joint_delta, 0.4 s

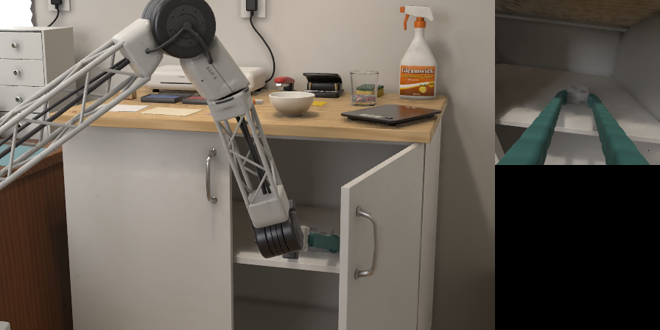R joints -38 51 109 120 59 19, 689 879 30, -1 94 -34, 100 1 0, 74. Torso joints 133. Camera 1128 -1123 717, -29 93 -22, 95 30 -1

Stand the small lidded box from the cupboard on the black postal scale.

R519467527477503509496
